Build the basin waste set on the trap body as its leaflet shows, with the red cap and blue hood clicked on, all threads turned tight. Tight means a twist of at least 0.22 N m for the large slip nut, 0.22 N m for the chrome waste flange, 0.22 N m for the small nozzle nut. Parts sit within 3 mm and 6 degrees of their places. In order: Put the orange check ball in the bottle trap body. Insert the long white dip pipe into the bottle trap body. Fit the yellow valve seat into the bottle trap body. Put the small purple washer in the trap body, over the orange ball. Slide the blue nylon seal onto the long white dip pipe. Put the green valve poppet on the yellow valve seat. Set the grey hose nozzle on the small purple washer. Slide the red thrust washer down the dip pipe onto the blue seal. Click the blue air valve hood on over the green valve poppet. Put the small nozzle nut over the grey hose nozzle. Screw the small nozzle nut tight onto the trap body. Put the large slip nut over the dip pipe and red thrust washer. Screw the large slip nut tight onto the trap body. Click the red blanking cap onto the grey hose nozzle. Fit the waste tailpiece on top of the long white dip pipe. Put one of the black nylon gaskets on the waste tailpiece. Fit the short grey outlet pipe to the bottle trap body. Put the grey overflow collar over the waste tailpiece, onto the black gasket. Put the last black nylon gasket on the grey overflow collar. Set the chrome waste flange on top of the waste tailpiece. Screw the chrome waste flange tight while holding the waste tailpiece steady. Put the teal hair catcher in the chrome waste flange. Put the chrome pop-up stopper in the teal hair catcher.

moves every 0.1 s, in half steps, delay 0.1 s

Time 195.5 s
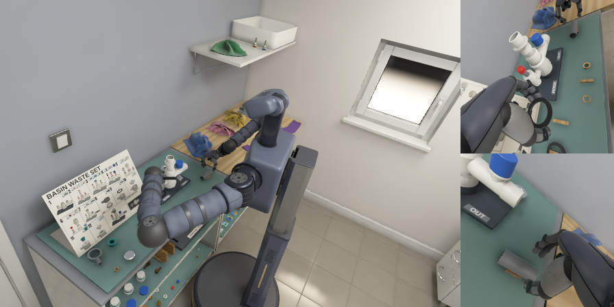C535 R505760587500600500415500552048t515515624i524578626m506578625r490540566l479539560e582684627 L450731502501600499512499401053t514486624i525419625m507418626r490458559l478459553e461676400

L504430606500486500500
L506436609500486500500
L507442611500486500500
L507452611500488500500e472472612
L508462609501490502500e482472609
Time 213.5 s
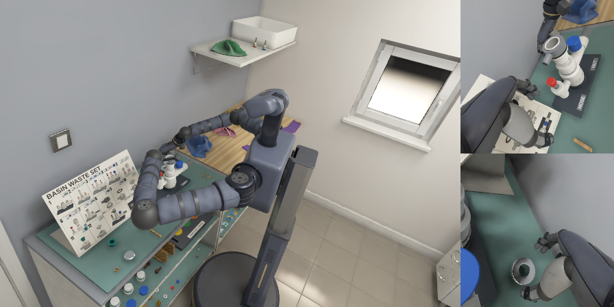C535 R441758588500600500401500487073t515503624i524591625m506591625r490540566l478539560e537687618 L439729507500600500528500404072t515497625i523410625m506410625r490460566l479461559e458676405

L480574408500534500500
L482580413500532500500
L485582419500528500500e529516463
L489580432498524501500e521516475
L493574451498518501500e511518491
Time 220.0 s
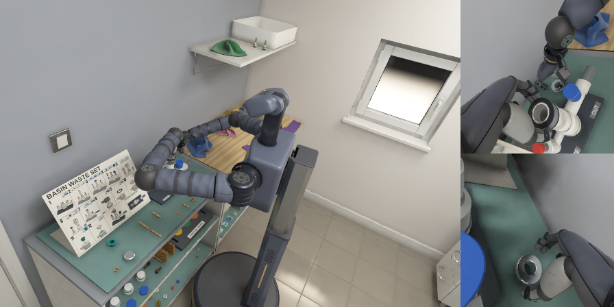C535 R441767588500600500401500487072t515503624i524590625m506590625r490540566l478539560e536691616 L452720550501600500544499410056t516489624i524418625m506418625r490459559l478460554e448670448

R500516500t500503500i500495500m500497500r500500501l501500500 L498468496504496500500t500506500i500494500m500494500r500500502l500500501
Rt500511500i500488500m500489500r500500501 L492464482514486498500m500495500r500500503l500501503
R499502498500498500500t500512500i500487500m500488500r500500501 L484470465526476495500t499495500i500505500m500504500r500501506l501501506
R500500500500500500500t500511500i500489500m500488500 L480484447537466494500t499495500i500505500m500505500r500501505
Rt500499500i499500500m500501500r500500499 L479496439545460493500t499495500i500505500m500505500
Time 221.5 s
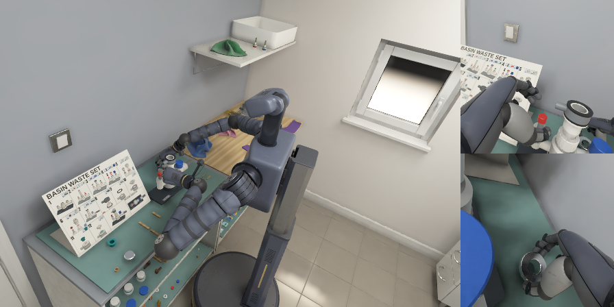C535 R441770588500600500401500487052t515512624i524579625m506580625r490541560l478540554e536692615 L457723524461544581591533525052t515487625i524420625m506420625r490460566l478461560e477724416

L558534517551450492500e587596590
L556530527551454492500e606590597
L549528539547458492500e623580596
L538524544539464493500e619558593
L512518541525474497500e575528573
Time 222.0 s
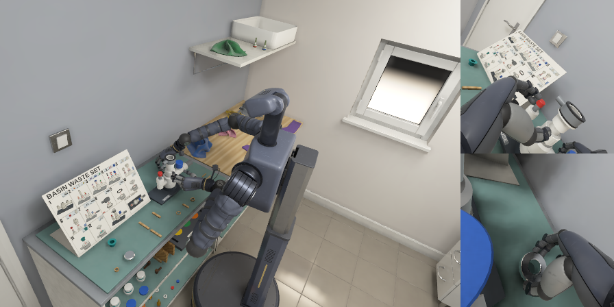C535 R441770588500600500401500487052t515512624i524579625m506580625r490541560l478540554e536692615 L469729530433515573574508566052t515487625i524420625m506420625r490460566l478461560e499743435

L489510534514486498500
L485504520
hold
L499500498500500500500
hold
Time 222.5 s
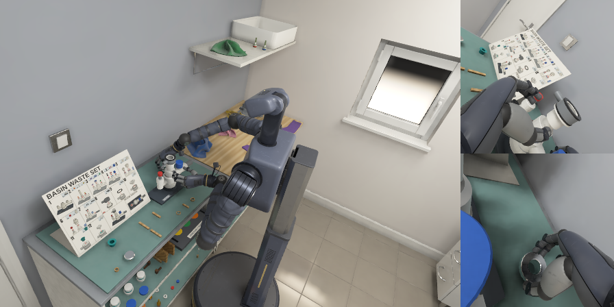C535 R441770588500600500401500487052t515512624i524579625m506580625r490541560l478540554e536692615 L467731536427509568568500573052t515487625i524420625m506420625r490460566l478461560e509747447

L502500499
R500498500t500508500i499496500m500497500r500501499 L499500503
R500488500t500514499i499493500m500495500 L486502513
R500476500t501518498i499491499m500492499r500501498l500501499 L472502526
R500464500500496500500i499490499l500501498 L465504534
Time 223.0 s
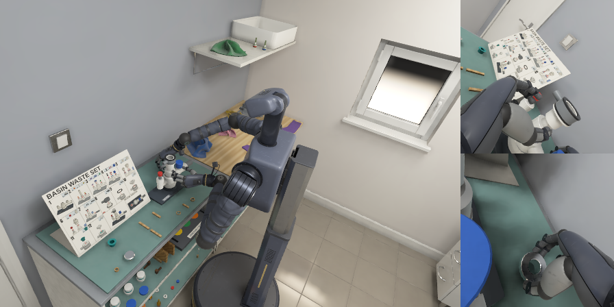C535 R441767588500600500401500487051t515514624i524579626m506580626r490542559l478540553e536691616 L464731539427509568568500574052t515487625i524420625m506420625r490460566l478461560e508746450

R502452499500490500500t501518498i499489499m500491498r499501498 L462504537
R504434498500476500500 L463504535e481490531
R505422496500462500500t501519497r500501498l500501499 L468504530t500499500i500501500e481490526
R508412494500450500500 L475502522t500494500i500503500m500502500r500500499l501500499e487492519
R513406490500440500500 L484502514t500496500m500503500r500500501l501500500
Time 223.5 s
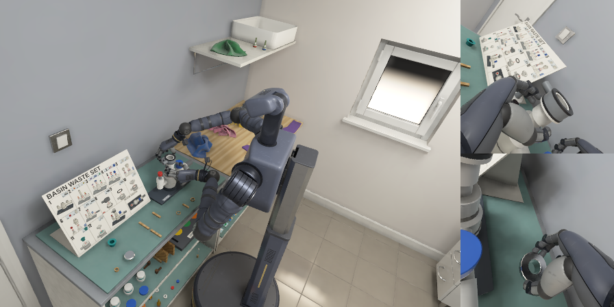C535 R442749587500600500408500461050t515513624i524578626m507579625r490543556l478542551e538683619 L455732548427508567568500574050t515486625i524421626m506420625r490460566l479461559e503744457

R517406484499434498500 L493502508t500489500i500511500m500511500r500500501
R517412479499432498500 L497500503t500489500i500512500m500512500
R517418475499432498500e476476491 L498498501t500490500i500511500m500511500
R517420470499432498500e465474485 Lt501494498i499501499m500500499r500500499
R518424463499430498500e462478480 Lt502487496i499503498m500502497r500500497l500500497
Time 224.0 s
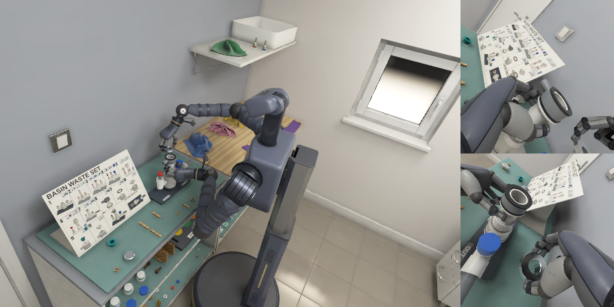C535 R447726582500600501448500414050t515514624i524578626m507579625r490543556l478542551e534676618 L454733549427509567568500574038t514481625i524429626m506428626r490460566l479461560e503744458

R520430458499430498500e458478475 Lt502481495i499506498m500504497
R519434450500432500500e452472471 Lt502484496i499508498m500506498r500500497
R518438439500434500500 Lt501484497i499511498m500509498r500500497l501500498
R514448425501434497500 Lr500500497l501499498
R510460416501436497500 Lr500500497l501499498
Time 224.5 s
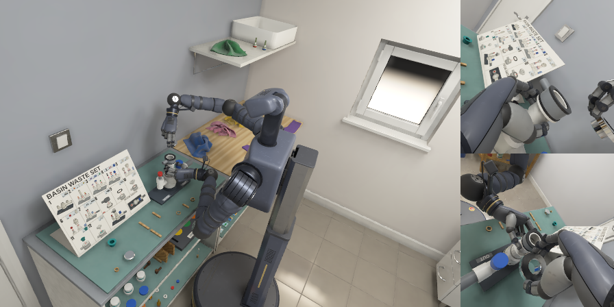C535 R452709567499600500510500400050t515514624i524578626m507579625r490543556l478542551e521670610 L454733549427509568568500573037t515479624i524427625m507427625r490460562l479460556e503744458

R506482416499446498500 Lt502483496i499509498r500500497l500500498
R503502424500456500500e454496453
R500522447502470499500 Lr500499497l500500498
R499530474500482500500
R500524491
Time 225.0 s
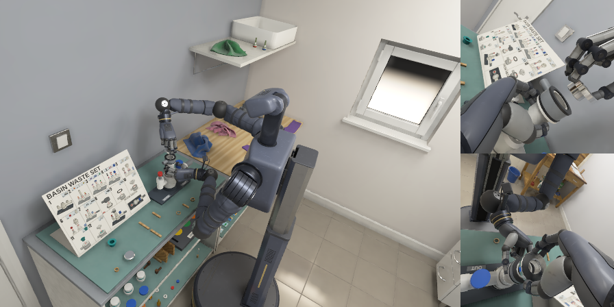C535 R453710550500600500545501411050t515514624i524579626m507579625r490543556l478542551e510670599 L454733549427509568568500574036t515479624i524428625m507427625r490459558l479460553e503744458

Lr500499499l500499499
Rt502518497i498489498
hold
Lt503483496r499499499l500499499
hold
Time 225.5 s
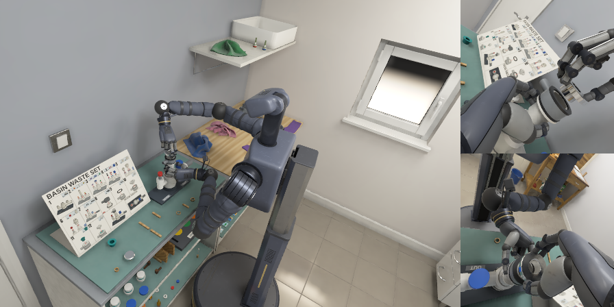C535 R453711550499600500545500411050t516513624i524578625m506579625r490543556l478542551e510671599 L454733549427509568568500573036t515479624i524428625m507427625r490458557l478459551e503744458

R500504500
R503510501
R503512501
R502510499
R500510500
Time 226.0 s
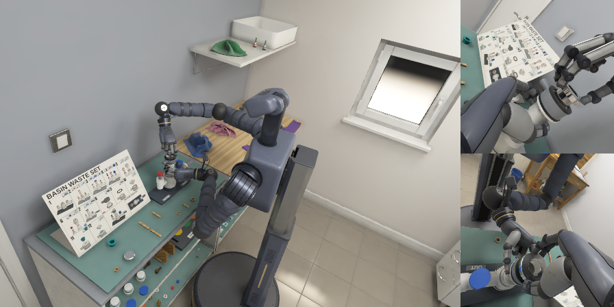C535 R453714550500600500545500411050t516513624i524578625m506579625r490543556l478542551e510672599 L454733549427509568568500573036t515479624i524427625m507427625r490458556l478458551e503744458

R500512500
R500510500
hold
hold
R500502500500522500500
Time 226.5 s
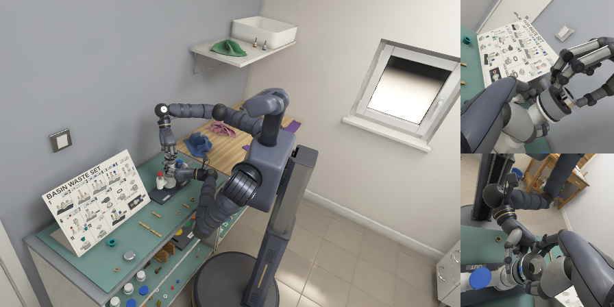C535 R453715550500600500545500411050t516513624i524578625m506579625r490543556l478542551e510673599 L454733549427509568568500573036t515479624i524427625m507427625r490458556l478458551e503744458

R499502498502546499500e530502532
R500504500502572499500
R500502500500584500500e562498558
R501502502498558501500
R500502500
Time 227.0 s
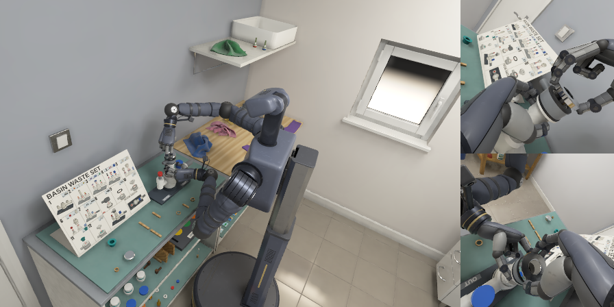C535 R453715550500600500491500400050t515513624i524578625m506579625r490543556l478542551e521673609 L454733549427509568568500573036t515478624i524427625m507427625r490458556l478458551e503744458

hold
R499502498500500500500
hold
Rt500514498i500493499m500495499
R501500502t500505500i500498500m500498500
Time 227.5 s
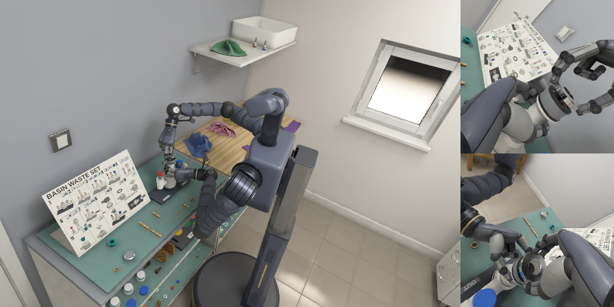C535 R453716550500600500489500401050t515513624i524578625m506579625r490543556l478542551e521673610 L454733549427509568568500573036t515478624i524427625m507427625r490458556l478458551e503744458

R499498503500498500500t500499500i500501500m500501500
R499498503500480500500t500498500i499502500m500502500
R500500500500454500500t500497500i499503500m500503500
R500500500500426500500t500496500i500504500m500504500e446498450
R497500499500406500500t500506500i500495500m500495500r500497510l501497509
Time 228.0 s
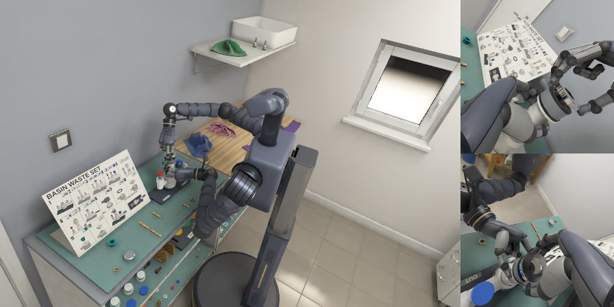C535 R453716550500600500522500402058t515509624i523582625m506582625r490543556l478542551e515674604 L454733549427509568568500574036t515479624i524427625m507427625r490458556l478458551e503744458

R497498497500398500500t500506500i500495500m500495500
R498498496502402499500i500495500m500495500e438476418
R501498497502434499500i500499500m500499500e465468448
Rt499511499i500496500m500496499r500500499l500500498
R501498502500514500500t500517498i499493499m500493498r500500497l501500497 Lt500483497m499508498r500499500
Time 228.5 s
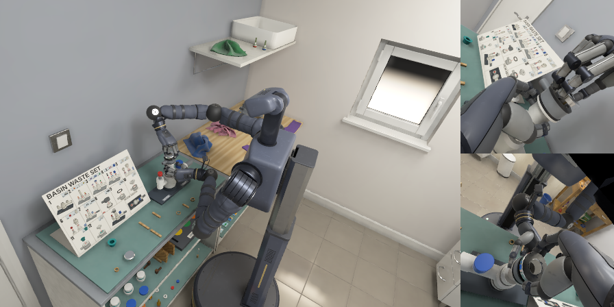C535 R452716550500600500578500437052t516512624i524579626m506579626r490540565l479539559e503669589 L454733549427509567568500574036t516479624i524427625m507427625r490458556l478458551e503744458

R501498502500544500500t500518498i499492499m500492498e523496536
R501500502500572500500t501518498i499490499m500490498r500500497l501501497
R503498501500592500500r500500497
R503498501500600500500l500500498
R503498501501600502500t501519497r500500497l500500498
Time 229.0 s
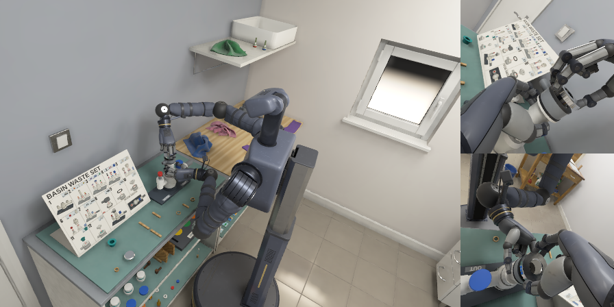C535 R452716550501600501521500402050t515513625i524578626m507579625r490540561l479540555e515671604 L454733549427509568568500573036t515479624i524427625m506427625r490457556l478458551e503744458

R502500499501602502500
R502500499498600501500r500501497l500501498
R502498499498592501500
R500498500499586503500e541464527
R499498498501582502500t503518497r499501499l500501499
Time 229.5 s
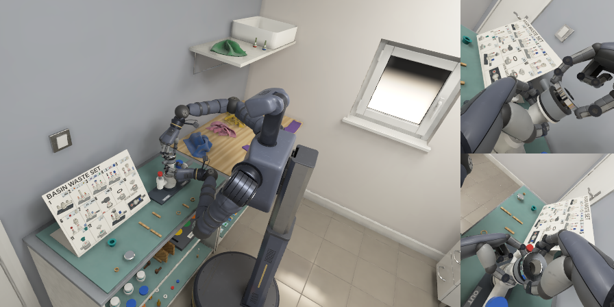C535 R453716550500600500437500422050t514514624i524578626m507579626r490541557l479541552e530666617 L454733549427509568568500573036t514479624i524427625m506427625r490457556l478458551e503744458

R501498497500578500500
R501500497500578500500e503496503
R500500500500582500500r500501499l500500499
R500500500500586500500
R499498498500592500500
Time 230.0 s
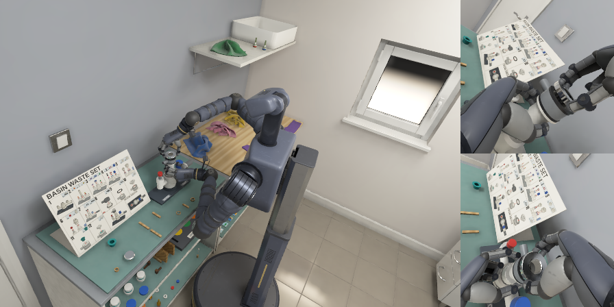C535 R453716550500600500401500487050t516514624i524578626m507579626r490542556l478541551e529663616 L454733549427509568568500573036t514479625i524428625m506427625r490457556l478458551e503743458

R498498496500598500500 L499500498
R498500496502600499500e430492442
R499500498502602499500
R499498498502602499500e429494427
R501500497501602497500e435466420
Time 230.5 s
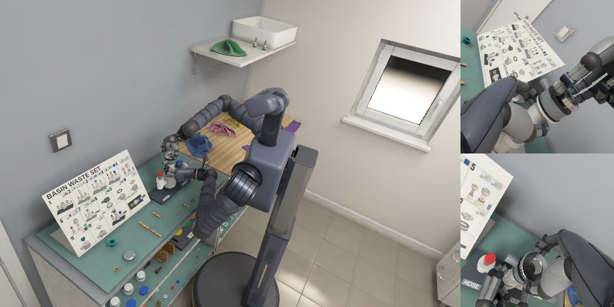C535 R452716550499600499430500572050t516514624i524578626m507579626r490542556l478541551e512662601 L454733549427509568568500573036t515479625i524427625m506427625r490457556l478458551e503744458

R501498497501576497500e456454437
R501498497502534499500
hold
R503498503
hold
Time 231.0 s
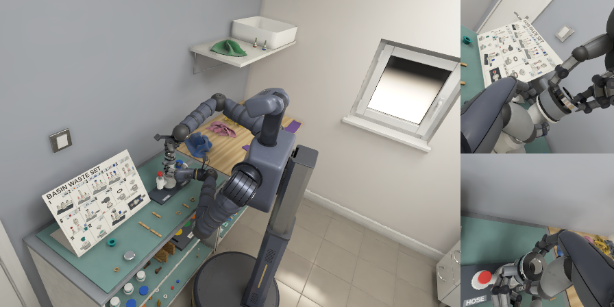C535 R452716550499600500458500591050t516514624i524578626m507579626r490542556l478541551e507656593 L454733549427509568568500573036t515479625i524427625m506427625r490457556l478458551e503744458

hold
R499498498500502500500t501511499i499494499m500494499e501486497
R500498500500500500500t500502500i500499500m500499500e499480494
R500498500500480500500t500499500i500501500m500501500e510474507
R502498499499454498500t500498500i500503500m500503500
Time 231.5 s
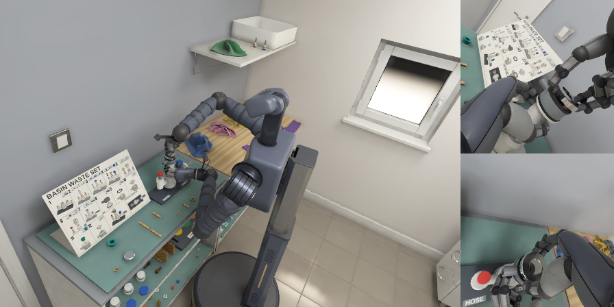C535 R452716550500600500453500588052t516512625i524579626m507580626r490542556l478541551e507652593 L453733549427509568568500573036t515479625i524427625m506427625r490457556l478458551e503743458

R503500501499428498500t500497500i500504500m500504500
R503500501500408500500t500494500i500507500m500506500r500499501l500499501
R503500501498400501500t499494500i500507500m500506500r500497503l501498503
R501500502498400501500t499497500i500504500m500503500r500499506l501498505
R501500502500402500500r500499505
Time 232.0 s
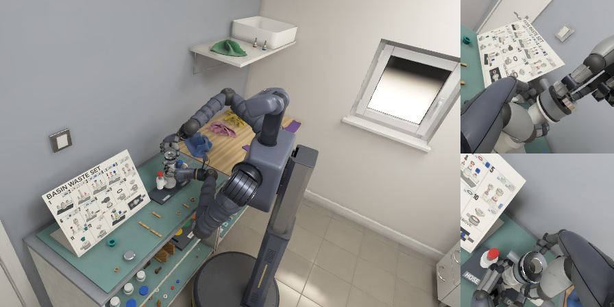C535 R453716550501600500403501526067t515506625i524588626m507588626r490540559l479539554e522653609 L454733549427509568568500573036t515479625i524427625m506427625r490457556l478458551e503743458

R501500502500404500500e558508544
R500500500498412501500r500500502l500500502
R498498501496422502500r500500502
R498498501498426501500r500500502l500500502
R498500501498428501500r500500502
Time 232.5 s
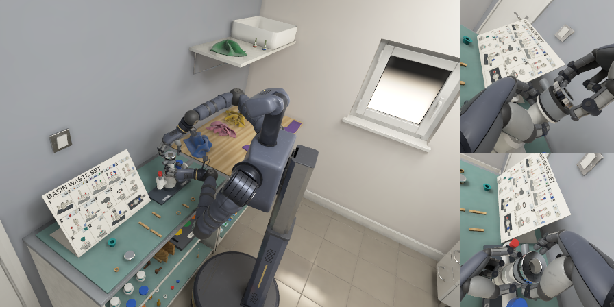C535 R453716550500600501414501449066t515506625i524588626m507587626r490540564l478539558e531656617 L454733549427509568568500573036t515479625i524427625m506427625r490457556l478458551e503744458

R498500501498428501500r500500502l501500502e491550500
R498500501500424500500e481580491 Le498500501
R501502502500412500500
R501502502500402500500
R497500499500400500500
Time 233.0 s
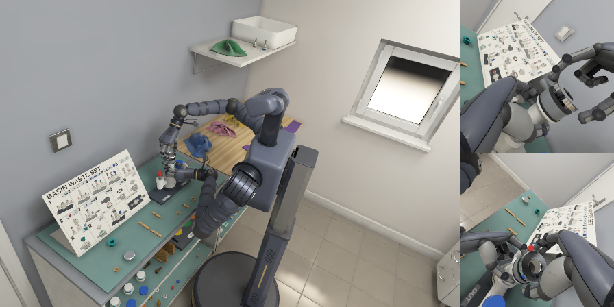C535 R452716551500600500475500403066t515506625i524588626m507587626r490540566l479539559e524671612 L454733549427509568568500573036t515479625i524427625m506427625r490457556l478458551e503744458

R498500496500400500500
R499500498502398499500e431496430
R499500498502398499500t500507500i500494500m500492500
R499500498503400501500t500511500i500490500m500488500e435478420
R499500498503418501500t500511500i500490500m500493500
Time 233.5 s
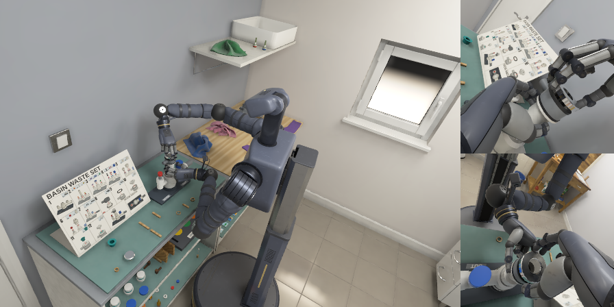C535 R452716550500600498564499423055t515511625i524582626m507581626r490540566l479539559e506671594 L454733549427509568568500574036t515479625i524427625m506427625r490457556l478458551e503744458

R498498501504454500500t500499500i500496500
R499498503504492498500t500502500m500497499
R502500504502526499500t500509499i499496499m500493498r500501498l500500498
R502500504503556501500t501517498i499493499m499491498r500500497
R502500504501580502500t502518498i499492499r500500497l501500497e549504568
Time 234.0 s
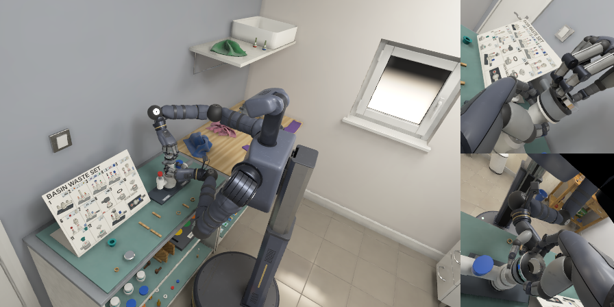C535 R452716550500600500563500422051t514513625i524579625m506578625r490540564l479539558e506671593 L454733549427509568568500573036t514479625i524428625m506427625r490457556l478458551e503744458

R501500502500596500500t503519497i499491499m500489498r500500497
R503500501500602500500r500500497l501501497
R503500501500602500500i499490499r500500497e571496569
R503500501500602500500r500500497l500500498
R502500499499600503500r500501497l500500498
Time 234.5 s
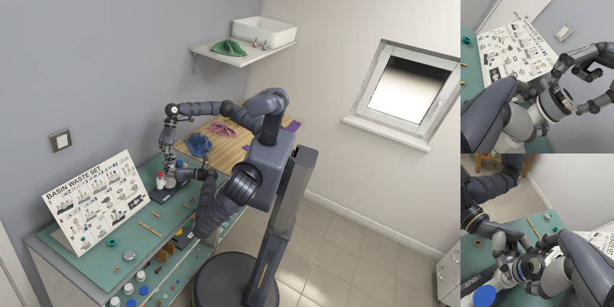C535 R452716550501600501476501403050t515514624i524579626m507578626r490540560l479540554e523670612 L454733549427509568568500573036t514479625i524428625m506427625r490457556l478458551e503743458

R502500499499590503500e551456534
R502500499498584501500
R501500497500578500500r499501498l500501499
R503500497500574500500e509450500
R501500497500574500500
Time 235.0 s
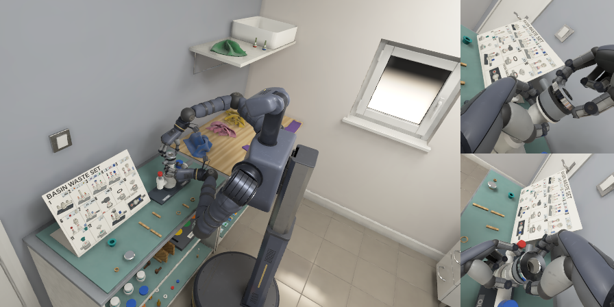C535 R452716550500600500415500447050t515514624i524579626m507578626r490541557l479541552e531659617 L454733549427509568568500573036t515479625i524428625m506427625r490457556l478458551e503743458

R501500497500578500500r500501499l500501499
R501500497501580502500
R501500497503586501500
R501500497502594499500e442484454
R500500496500600500500
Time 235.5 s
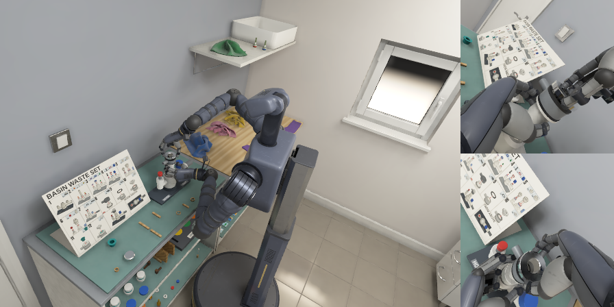C535 R453716550500600500403500523050t515514624i524579626m507578626r490542556l478542551e523654610 L454733549427509568568500573036t515479625i524427625m506427625r490457556l478458551e503744458

R498500496500602500500e430492433
R498500496502602499500
R498500496502602499500e435500424
R500500496502576499500e456490441
R501500497502534499500
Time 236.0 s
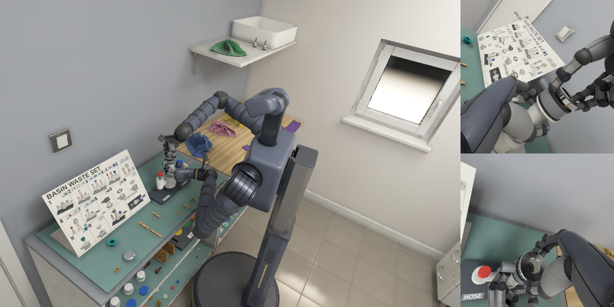C535 R452716550500600500455500590050t515514624i524579626m507578626r490542556l478542551e507653593 L453733549427509568568500574036t515478625i524427625m506427625r490457556l478458551e503743458

hold
hold
hold
Rt503517498i499491499m499490498r500501500
R498500496500502500500t501508499i499496499m500495499
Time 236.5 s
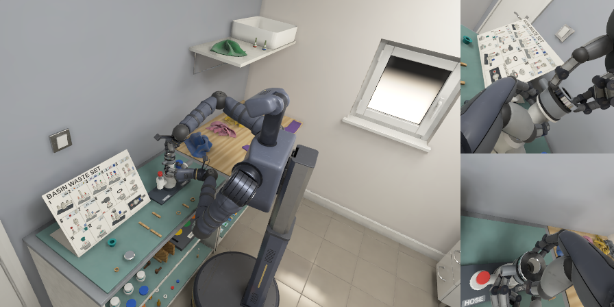C535 R452716550500600500458500591050t515514624i524579626m506578626r490542556l478542551e507653592 L454733549427509568568500573036t516478625i524427625m506427625r490457556l478458551e503744458

R501500497500498500500t500499500i500501500m501500500r500499500
R502500499500478500500t500498500i500502500m501502500r500499500 Lt499483496
R500500500500454500500t500497500i500503500m500503500
R501500502499428498500t500497500i500503500m500503500
R503500501497410499500t500493500i500507500m500508500r500499502l500499502e559492566
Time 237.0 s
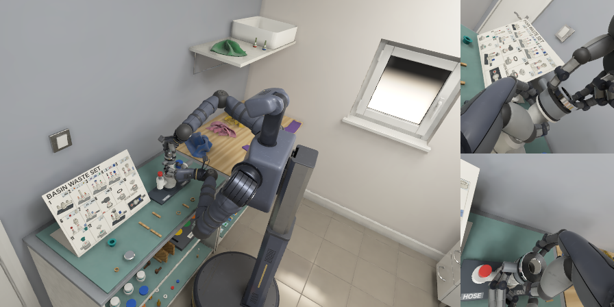C535 R452716549501600500432500573057t514510624i524582625m507582626r490542556l478542551e511652598 L454733549427509568568500573036t514478625i524427625m506427625r490457556l478458551e503744458

R503498503498402501500t500496500i500505500m500508500r500499503l500499503
R501498502499400503500m500505500r500499507l501497504
R501500502498402501500m500500499l501499505e564510554
R501500502500404500500l500500503
R499498503498414501500m500499500r500500502l500500503e541496527
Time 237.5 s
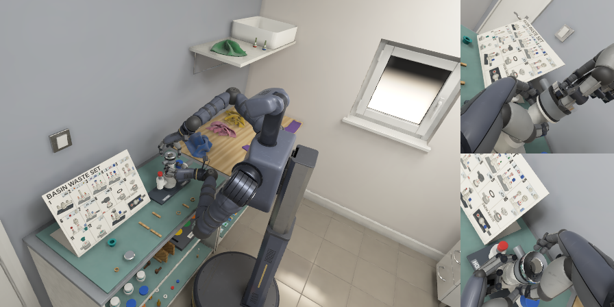C535 R453716550501600501401501490066t514506624i524587625m507587625r490540563l479540557e528653614 L454733549427509568568500573036t514478625i524427625m506427625r490457556l478458551e503744458

R498500501498424501500r500500502
R498498501498428501500r500500502
R499500503498428501500r500500502l500500501
R498498501498428501500e495550504
R498500501500426500500e480582496
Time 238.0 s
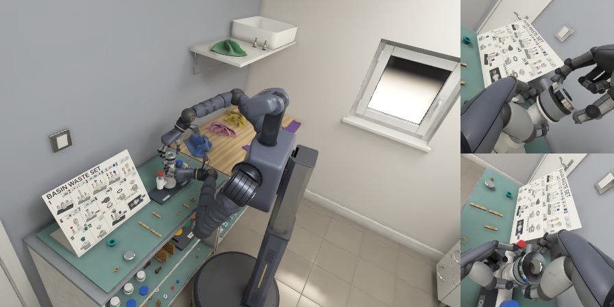C535 R452716550500600500430500429066t514506624i524587625m507587625r490540566l478539559e530659616 L454733549427509568568500573036t514478625i524427625m506427625r490457556l478458551e503744458

R498502501500416500500e465582481
R499502503500406500500
R500500500500402500500
R499500498500400500500
R499500498500400500500e427496432 Lt502483496m500508497
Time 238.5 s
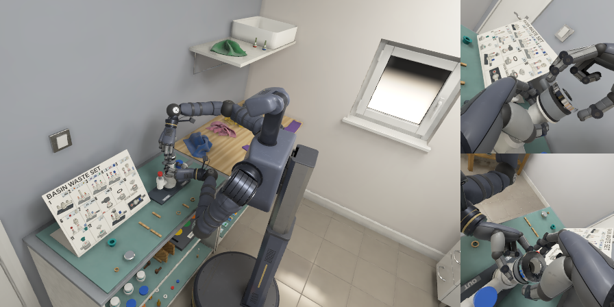C535 R452716550500600500509500400066t514506624i524587625m507587625r490540566l478539559e517673607 L454733549427509568568500573036t514478625i524427625m506427625r490457556l478458551e503743458

R499500498502400499500t501506500i500494500m500494500
R497498499503400501500t501507500i500492500m500492500e435482420
R497498499503410501500i499498500m500497500r500500499
R498498501503446501500t500503500i500497500m500496500r499500500
R501500502503484501500t500499500i500495500m500495500
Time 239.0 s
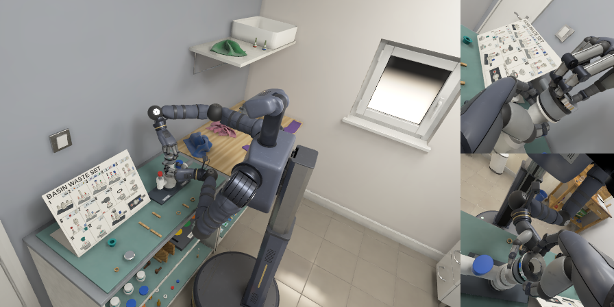C535 R452716549500600498577499437055t515512624i524582626m507581626r490540566l478539559e503670589 L453733549427509568568500574036t515479625i524427625m506427625r490457556l478458551e503744458

R502500504504520500500i500495500
R502500504502550499500t500503500i499500500m500499500e527498540
R501502502502576499500t501512499i499499499m500498499r501500498l501500499
R501502502503594501500t501519498i499496499m499495498r501500497l501500497
R501500502501602502500t501518498i500492499m499491498e568502577
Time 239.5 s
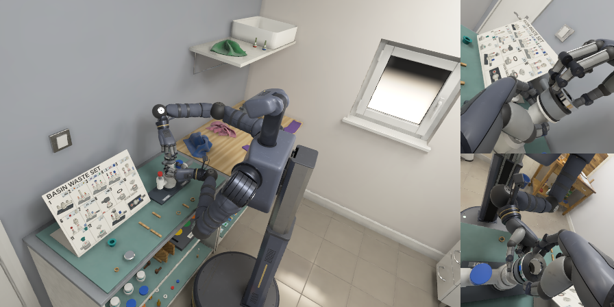C535 R452717550500600501536501407051t515514624i523580625m507580625r490540564l479539558e511671601 L453733549427509568568500573036t515478624i524427625m506427625r490457556l478458551e503744458

R501498502498602501500t501517498i500490500m499489498r500500497l501501497
R502500499498602501500i499490499r500500497
R502500499499600503500t501517498i499491499l500501498e564474552
R501500497499590503500r500500497l500500498e552450536
R501500497498582501500
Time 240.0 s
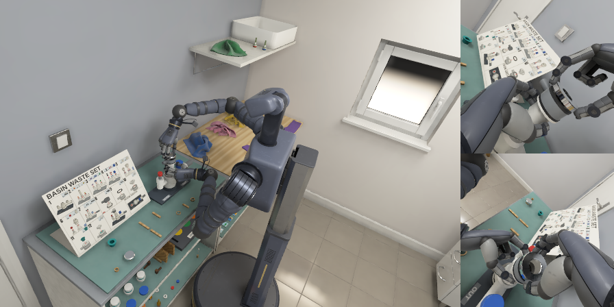C535 R452717550500600500454500411050t515514624i524579625m506579625r490540561l479540555e526668614 L454733549427509568568500573036t515478624i524427625m506427625r490457556l478458551e503743458

R500500500500576500500t502518497r500501497l500501498
R500500500501572502500e512454503
R502500499500570500500e502450495
R501500497500574500500m500490498r499501498l500501498
R501500497500578500500
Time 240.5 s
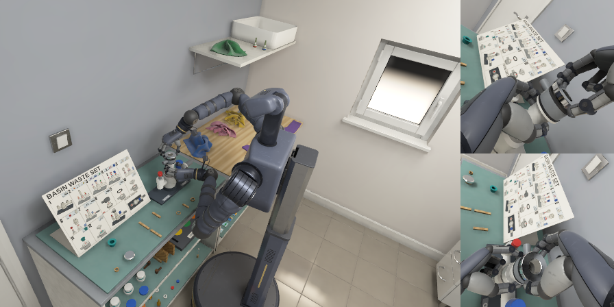C535 R453717550500600500405500468050t515514624i524579625m506579625r490541557l479541552e530653615 L454733549427509568568500573036t514479624i524427625m506427625r490457556l478458551e503744458

R499500498500584500500
R499500498500592500500r500502499
R499500498500598500500e439488449
R499500498502602499500
R498500496502602499500e430494429
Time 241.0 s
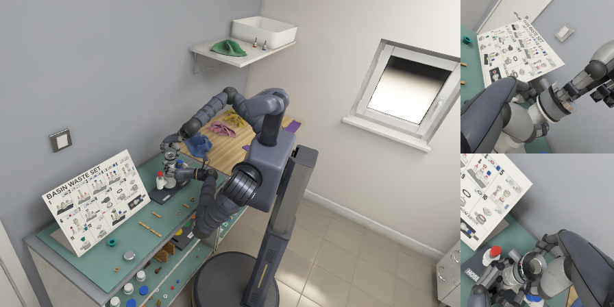C535 R453717550500600499414500551050t515514624i524579625m506579625r490543555l478542550e517651604 L454733549427509568568500573036t514479624i524427625m506427625r490457556l478458551e503744458

R498500496501602497500
R499500498501590497500
R502500499502552499500
hold
hold
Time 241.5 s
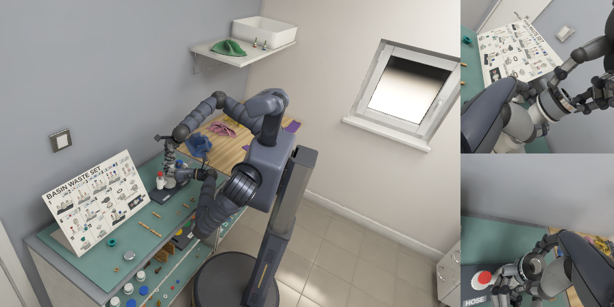C535 R452717550499600500459499591050t515514624i524579625m506579625r490543555l478542550e507653592 L453733549427509568568500573036t515478624i524427625m506427625r490457556l478458551e503744458

R502500499499500498500
hold
Rt501512499i499495500m500494499
Rt500503500i500499500m500498500
R502500499500496500500t500499500i500501500m500501500
